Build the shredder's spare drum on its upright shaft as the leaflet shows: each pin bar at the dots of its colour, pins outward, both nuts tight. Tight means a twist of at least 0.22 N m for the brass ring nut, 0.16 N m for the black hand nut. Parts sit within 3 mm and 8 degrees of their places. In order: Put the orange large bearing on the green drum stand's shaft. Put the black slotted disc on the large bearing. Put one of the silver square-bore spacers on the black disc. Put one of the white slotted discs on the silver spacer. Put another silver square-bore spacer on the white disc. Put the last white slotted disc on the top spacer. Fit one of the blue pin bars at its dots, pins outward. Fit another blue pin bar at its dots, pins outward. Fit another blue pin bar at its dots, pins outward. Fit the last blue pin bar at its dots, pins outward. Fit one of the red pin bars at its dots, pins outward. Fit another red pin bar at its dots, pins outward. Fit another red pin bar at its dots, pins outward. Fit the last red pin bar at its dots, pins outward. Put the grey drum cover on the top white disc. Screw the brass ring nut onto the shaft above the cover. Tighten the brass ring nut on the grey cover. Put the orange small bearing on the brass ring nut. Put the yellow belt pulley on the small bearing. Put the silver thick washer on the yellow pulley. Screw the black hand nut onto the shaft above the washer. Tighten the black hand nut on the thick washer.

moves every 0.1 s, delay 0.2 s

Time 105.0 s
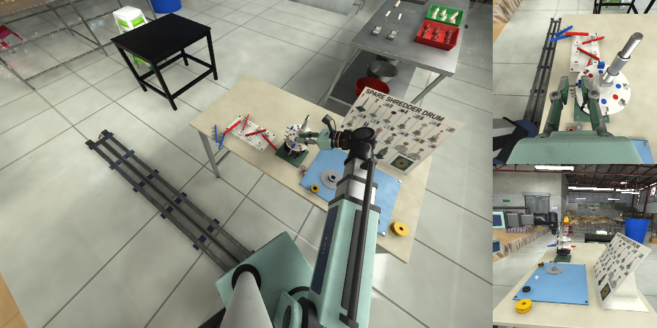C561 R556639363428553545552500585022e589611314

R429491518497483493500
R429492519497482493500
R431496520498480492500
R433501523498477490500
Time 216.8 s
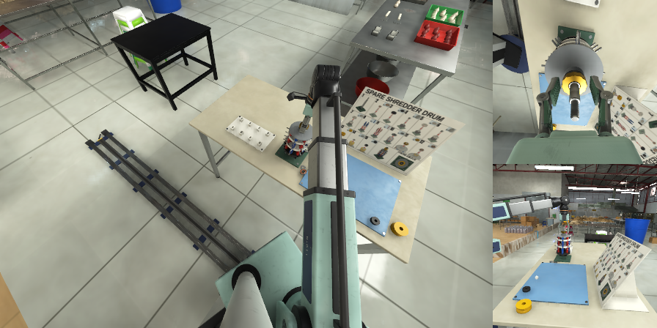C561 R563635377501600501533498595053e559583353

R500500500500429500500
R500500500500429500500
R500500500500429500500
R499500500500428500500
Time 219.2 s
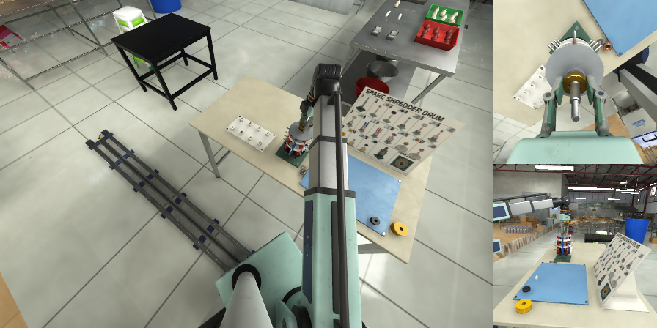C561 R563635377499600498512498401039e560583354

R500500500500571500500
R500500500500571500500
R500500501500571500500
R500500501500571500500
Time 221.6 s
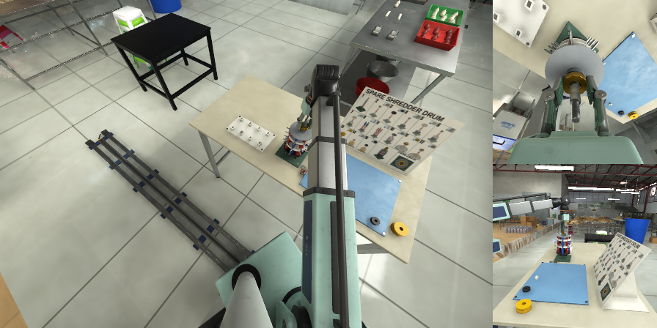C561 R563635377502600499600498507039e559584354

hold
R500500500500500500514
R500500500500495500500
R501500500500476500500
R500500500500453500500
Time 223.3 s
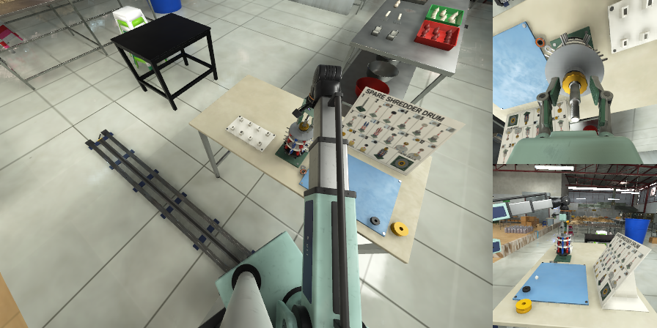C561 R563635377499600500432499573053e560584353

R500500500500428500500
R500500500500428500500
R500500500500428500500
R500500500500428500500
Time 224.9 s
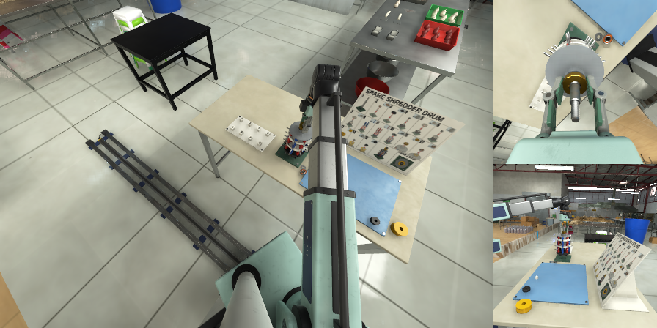C561 R563635377500600499491499400039e560584354

R500500500500571500500
R500500500500572499500
R500500501500572499500
R500500501500572499500
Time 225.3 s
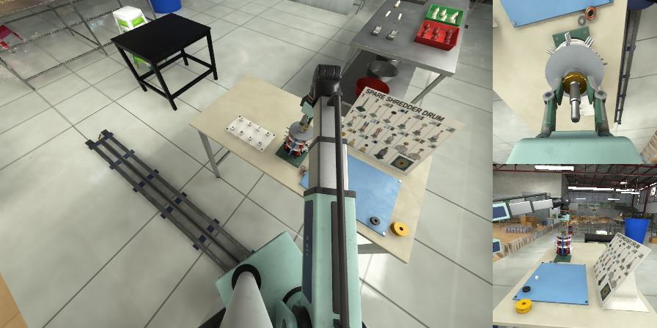C561 R563635377499600499421499438039e560584354

R500500501500572500500
R500500501500572500500
R500500501500572500500
R500500501500572500500
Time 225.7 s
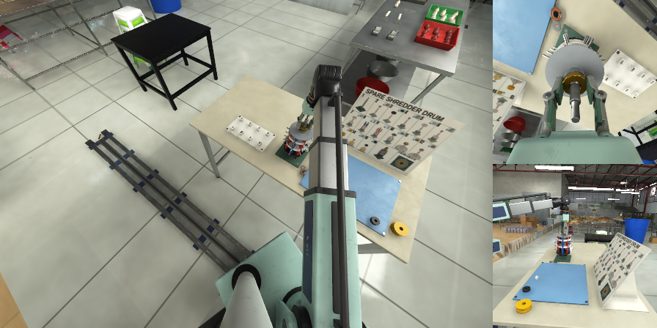C561 R563635377499600500402499519039e560584353

R500500501500572500500
R500500501500572500500
R500500501500571500500
R500500501500571500500
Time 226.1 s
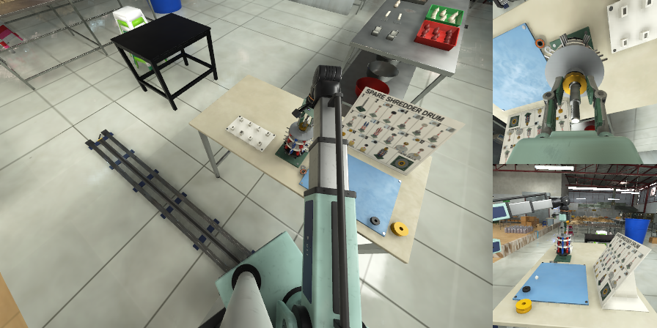C561 R563635377499600501451499587039e560584353

R500500501500572500500
R500500501500572500500
R500500501500572500500
R500500501500572500500
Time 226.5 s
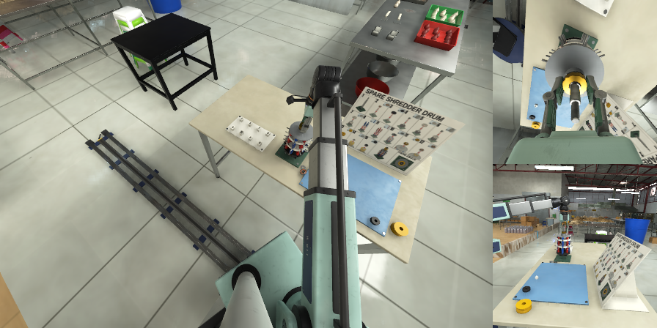C561 R563635377500600501533499594039e560584353

R500500501500572500500
R501500501500568500500
R501500501500548500500
R500500500500525500500
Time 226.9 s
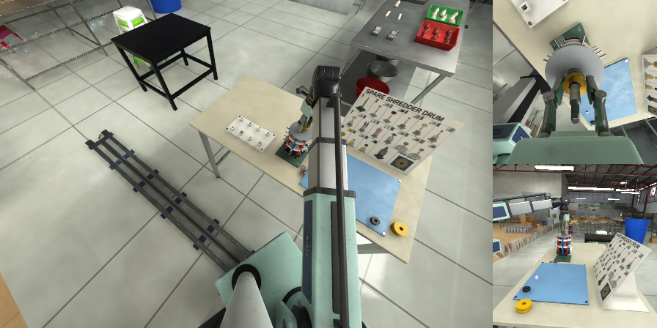C561 R563635377501600501593499537039e560584353

hold
hold
hold
hold
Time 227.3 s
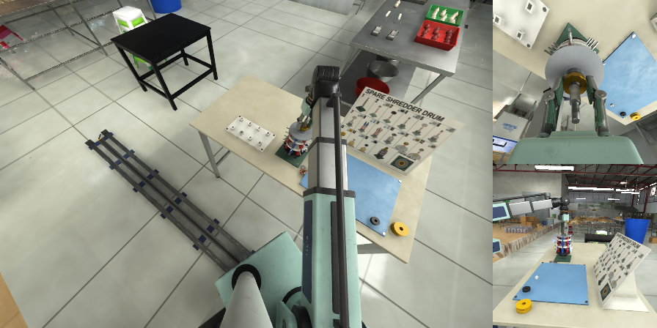C561 R563635377501600501600499506039e559584353

R500500500500500500514
R500500500500496500500
R500500500500476500500
R500500500500453501500
R500500500499437501500
R500500500499430501500
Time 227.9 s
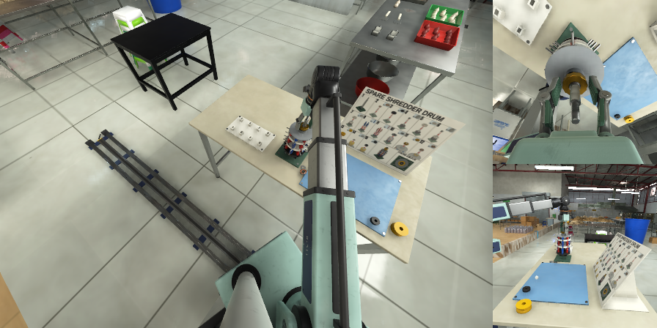C561 R563635377501600501598499521052e559584353

R500500500499429501500
R500500500500428500500
R500500500500428500500
R500500500500428500500
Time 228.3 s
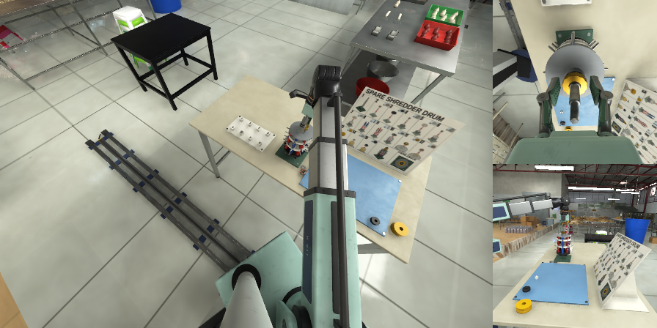C561 R563635377499600500551501586053e560584353

R500500500500428500500
R500500500500428500500
R500500500500429500500
R500500500500429500500
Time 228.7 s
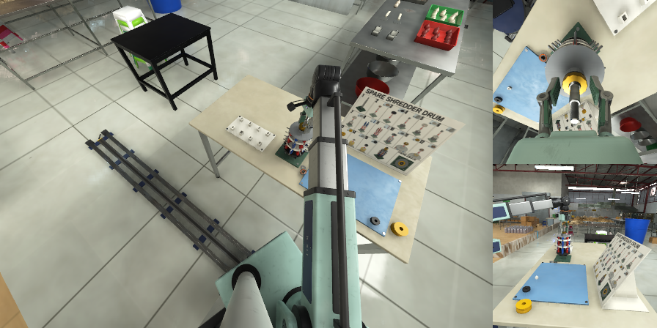C561 R563635377500600500469500595053e560584353

R500500500500428500500
R500500500500428500500
R500500500500428500500
R500500501500428500500
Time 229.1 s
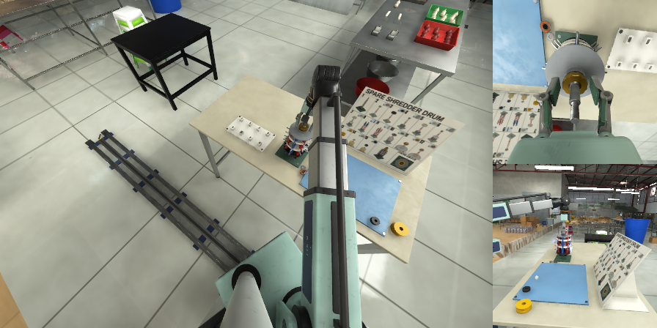C561 R563635377500600500408500539053e560584353

R500500500500428500500
R500500500500428500500
R500500500500429500500
R500500500500429500500
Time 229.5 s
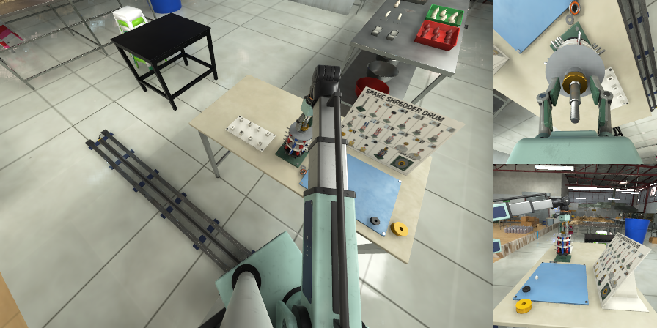C561 R563635377500600500411500455053e560584353

R500500500500428500500
R500500500500432500460
R500500500500452500460
R500500500501475500460
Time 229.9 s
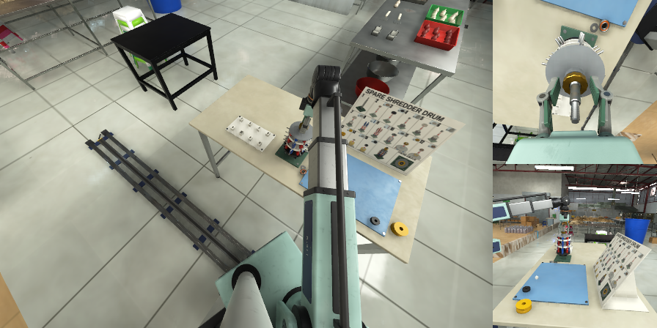C561 R563635377500600500475500403053e560584353

R500500500501492500460
R500500501501499500461
hold
hold
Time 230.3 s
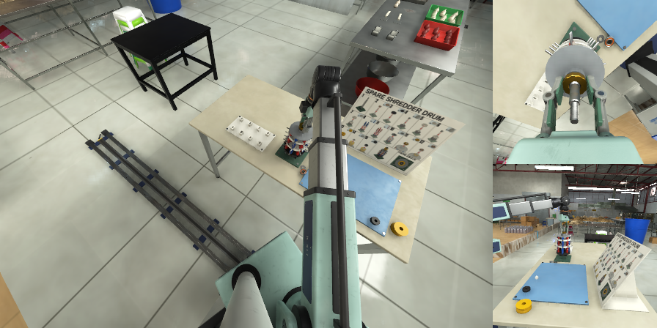C561 R563635377500600501506501400039e560584353

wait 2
R500500501500523500500
R500500501500546500500
R500500501500563500500
R500500501500568500500
R500500501500569500500
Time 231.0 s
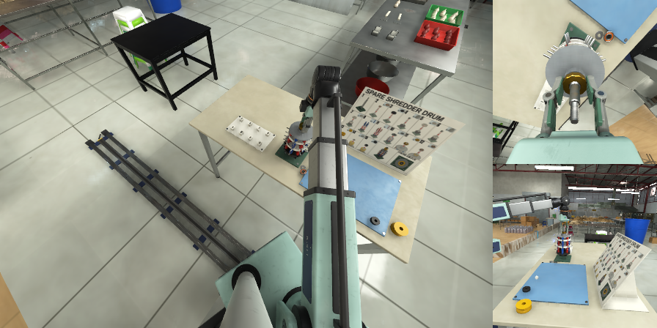C561 R563636377500600501484501401039e560584353

R500500501500569500500
R500500501500570500500
R500500501500570500500
R500500501500570500500
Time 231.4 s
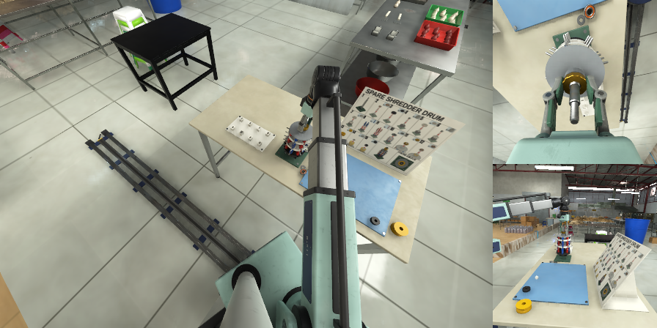C561 R563636377501600500418501443039e560584353

R500500501500570500500
R500500501500570500500
R500500501500570500500
R500500501500569500500
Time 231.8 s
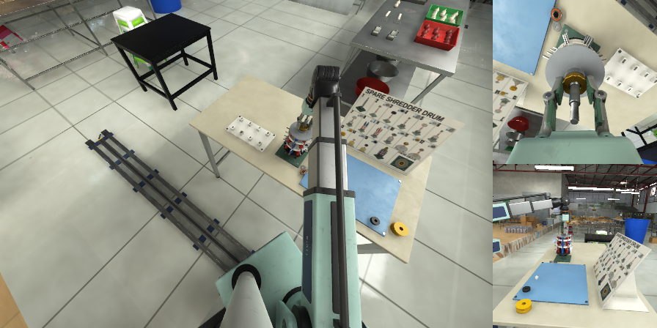C561 R563636377501600500402501521039e560584353

R501500501500569500500
R501500501500569500500
R501500501500568500500
R500500501500558500500
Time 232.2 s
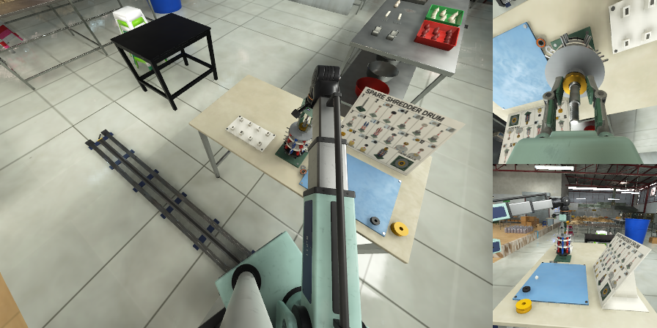C561 R563636377500600499449501586039e560584353

R500500501500547500500
R500500500500539500500
R501500500500536500500
R501500500500535500500
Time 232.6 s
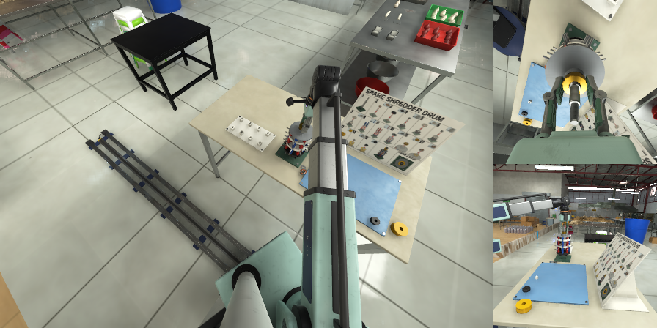C561 R563636377500600499518501598039e560584353

R501500500500534500500
R500500500500534500500
R500500500500534500500
R500500500500535500500
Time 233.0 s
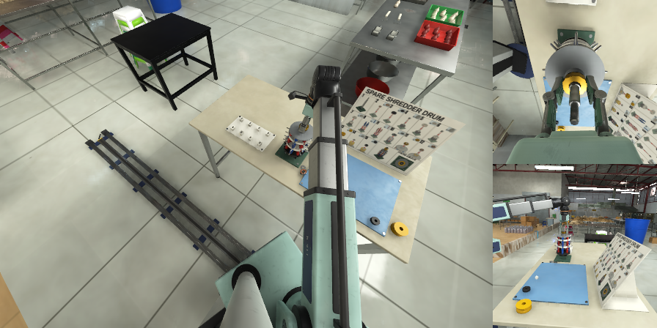C561 R563636377499600500556501583039e560584353

R500500500500534500500
R500500500500527500500
R500500500500495500500
R500500500500486500500
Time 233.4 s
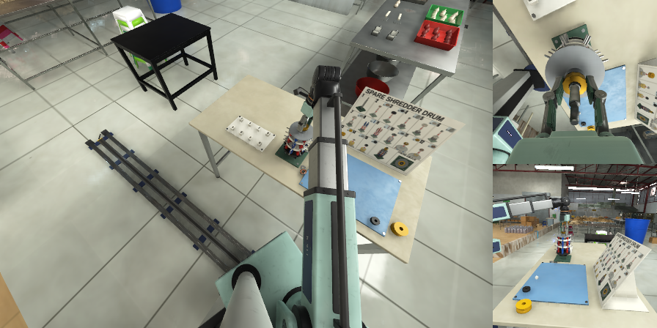C561 R563636377499600500584501555039e560584353

hold
hold
hold
R500500500500498500516
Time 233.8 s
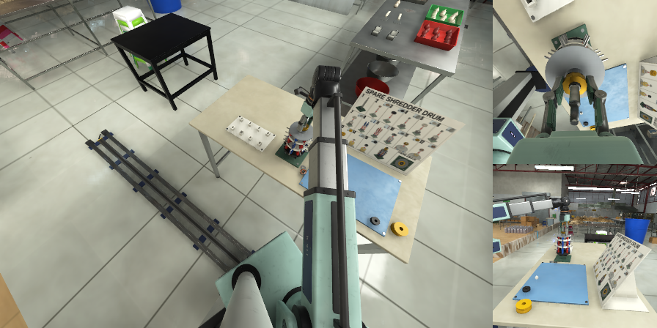C561 R563636377499600500582501557039e560584353

hold
hold
hold
hold
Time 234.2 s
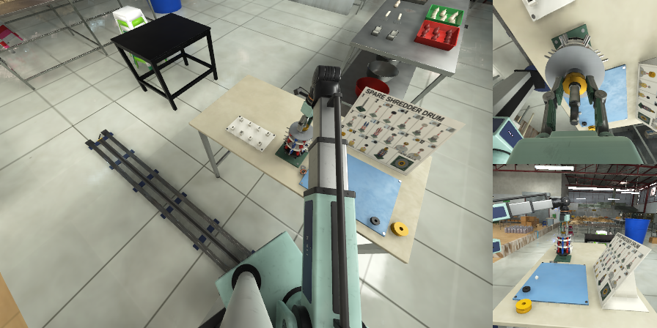C561 R563636377499600500582501558044e560584353

hold
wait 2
R500493500
R501486499500499500495
R504478494500495500500
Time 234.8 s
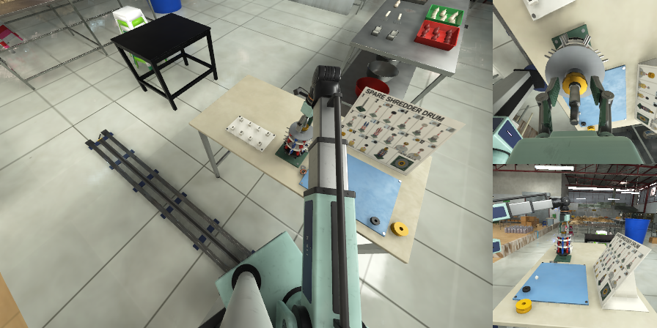C561 R563636377499600500581501558055e560584353

R508475485499488501500
R515479469498476501500
R522488455497465502500
R525496445496458501500
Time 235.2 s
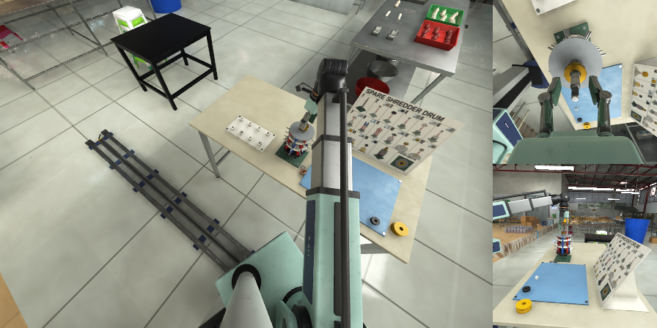C561 R565628374499600499576501565050e561579352

R524501443495455501500
R517507444495454500500
R509512447496453499500
R500520450497453498500
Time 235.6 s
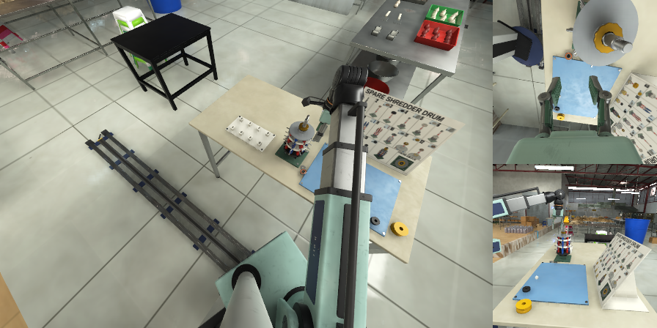C561 R573627356499600494536506593050e568577338

R492526454497452497500
R485533459498452497500
R482537464499453497500
R483540473499453497500
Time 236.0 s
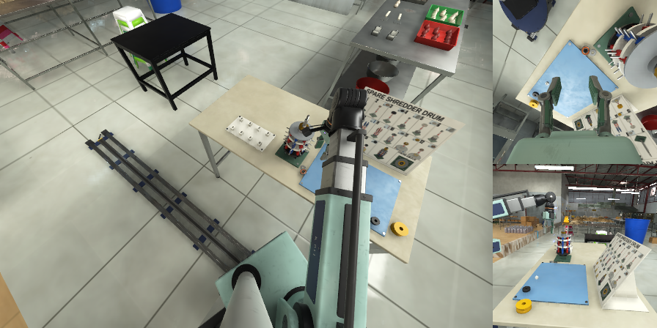C561 R573634339505600492480509598050e565583322

R487541483499453497500
R494542497499453497500
R499543509499453497500
R506544521499453496500
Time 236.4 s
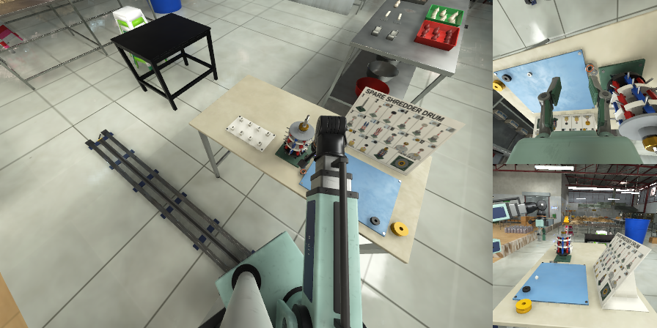C561 R567648330513599496431512572050e557595309

R510545531499453496500
R512544536499454496500
R513542535499457496500
R511533528500466497500
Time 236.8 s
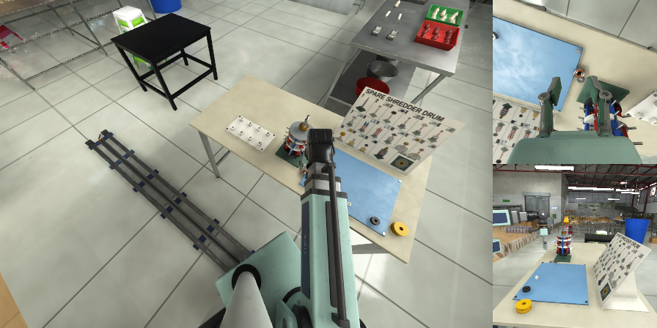C561 R569664338517598503404516524050e555608310

R508523520500476498500
R504512511500487499500
hold
hold
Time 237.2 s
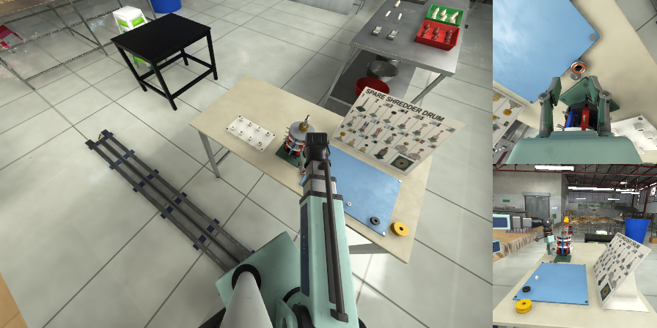C561 R573675347518598509403519486050e558618317

hold
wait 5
R500504500
R500509500501500500500
R500518500501501500500
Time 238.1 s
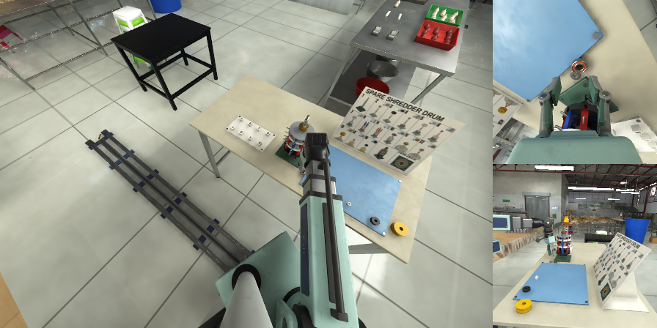C561 R573675348518598510403519483050e559619318

R500525500501502500500
R500527500
R500524500
R500517500
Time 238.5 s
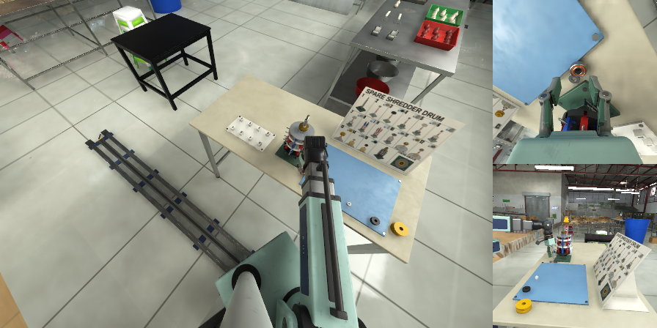C561 R573680348518598510403520485050e558623317

R500510499
R500505500
hold
hold
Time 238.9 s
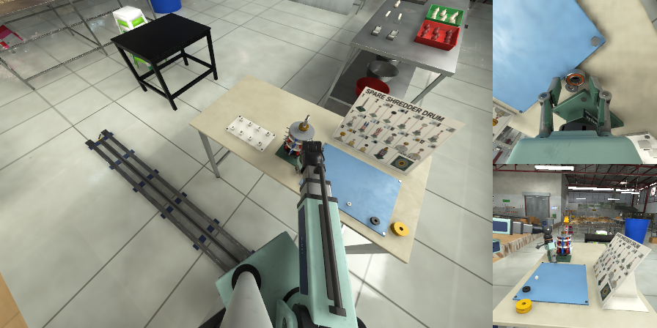C561 R573687348518598510403520485050e558629317

R500500500500500500460
R500500500500500500460
R500500500500500500460
R500500500500500500464
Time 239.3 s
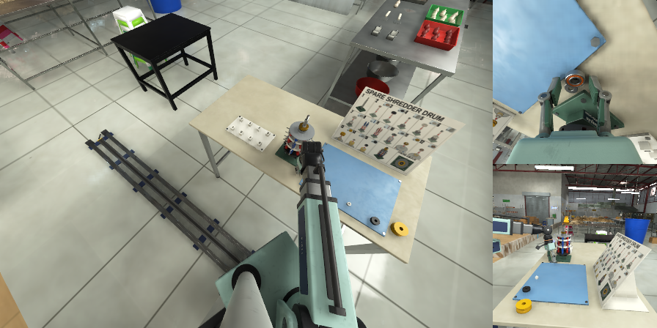C561 R573688348518598511403520485050e558629317

hold
hold
R500494500
R499485500
R498471499501500501500
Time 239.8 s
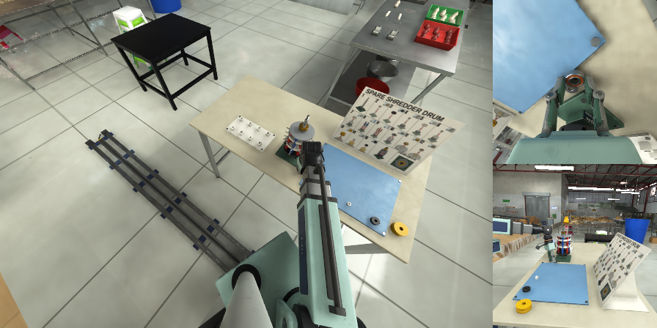C561 R573688348518598511403520485034e558629317

R496458497501500502500
R492445494502500503500
R488436490503500505500
R484430488504500506500
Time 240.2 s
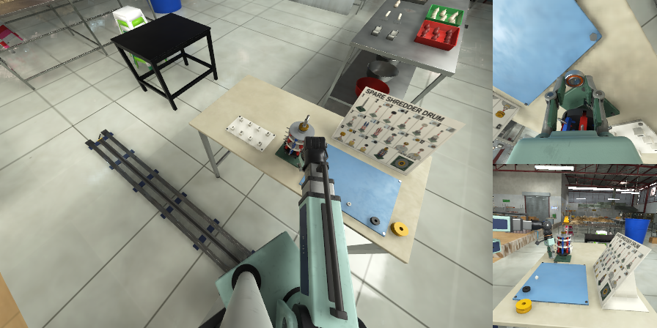C561 R572677347517598511403518486034e558622316

R483427487505500507500
R483428491505500507500
R484431497505500507500
R487436508504500507500
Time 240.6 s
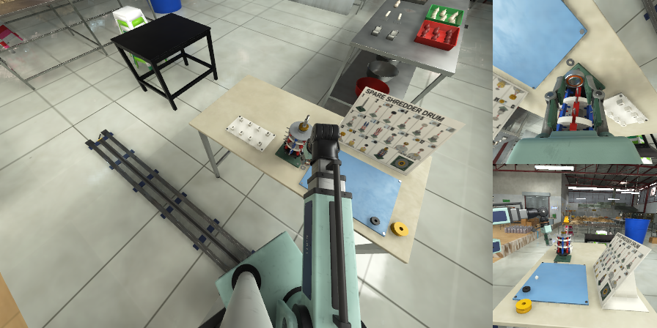C561 R567653343510598516402512487034e557603311

R490441520504500506500
R494447536503500506500
R497453548503500505500
R500458560503500504500
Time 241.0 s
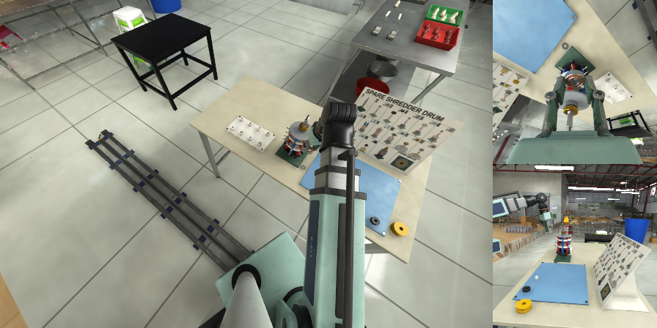C561 R563631347503598522401506487034e557585310

R502462564503500504500
R503469561503500503500
R503477553502500503500
R501491534
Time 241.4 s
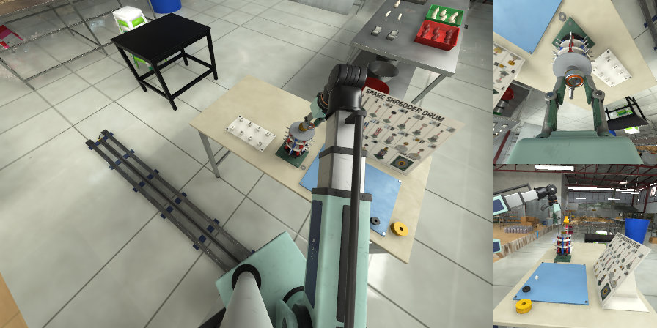C561 R562616367498597525401501487034e559571327

R501501517501500501500
R500505505
hold
hold
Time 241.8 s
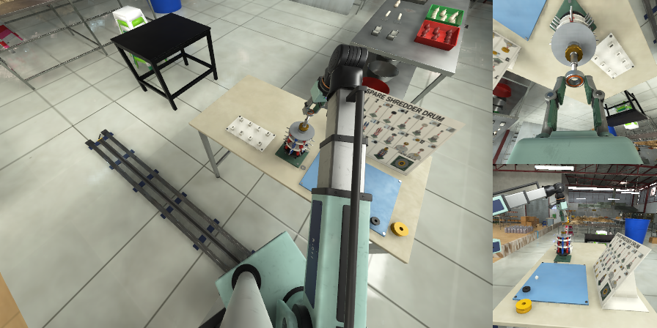C561 R563613378496597526401499487034e562567340

hold
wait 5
R500504500499500500500
R500508500
R500514500
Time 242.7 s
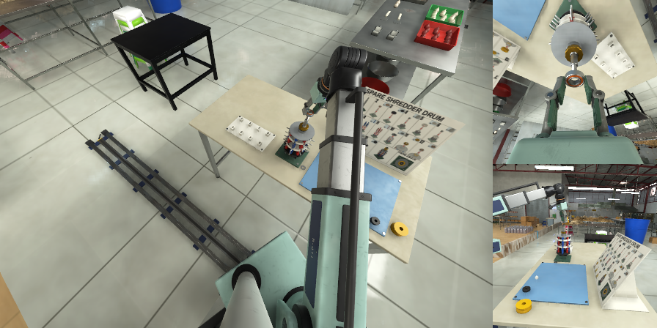C561 R563614378496596526401499487034e562567340

R500518500499500500500
R500518499
R501517500
R500516500
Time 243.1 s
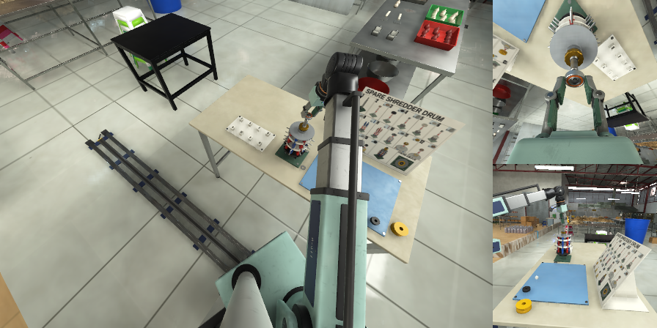C561 R563619378496597525401499487034e562571340

R500518500
R500518500
R500518500
R500514500
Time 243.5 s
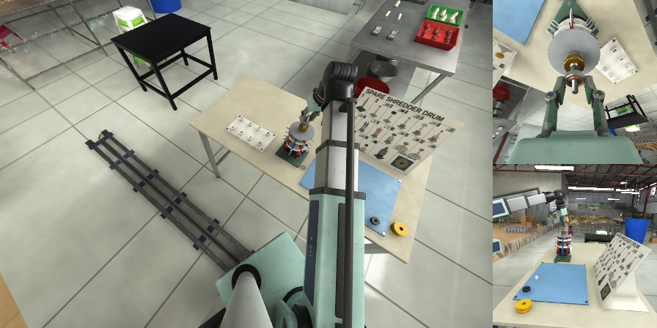C561 R563625378496597525401499487034e562576340

R500510500
hold
R500502500500500500513
hold
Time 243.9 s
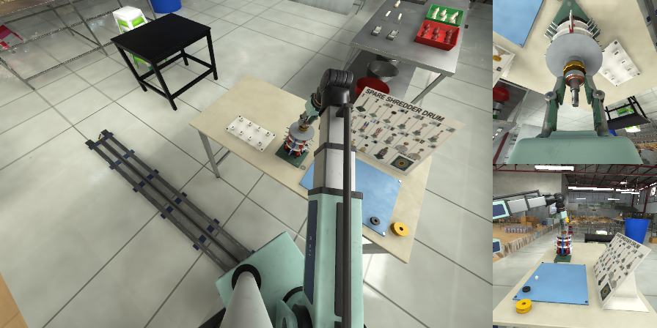C561 R563629378496597525401499487034e562581340

hold
hold
hold
hold
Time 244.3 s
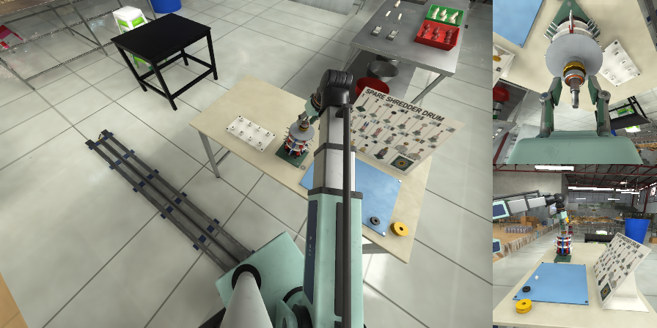C561 R563630378496597525401499487047e562581340

R500494498
R502487495500500500525
R507482488500498500500
R515484480500495500500
R528497469500491500500
R540511460500487500500
